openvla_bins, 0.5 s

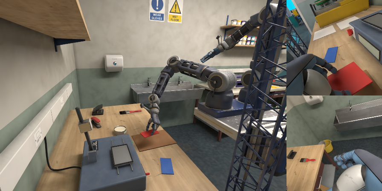R 507 -312 1170, -80 55 -23, -17 17 97, 81, tips 13 -10 103, 18 89 104, 3 90 105, -11 90 102. L 42 226 904, -41 91 2, -51 -25 83, 28, tips 13 -12 104, 12 -68 105, 5 -38 53, -8 -36 47. Camera 565, 1 -96 -28

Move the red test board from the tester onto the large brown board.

128 128 128 128 128 128 255 128 128 128 128 128 128 128 128 128 128 128 128 149 150 168 129 120 125 43 128 128 128 128 128 128 128 128 128 128 128 128
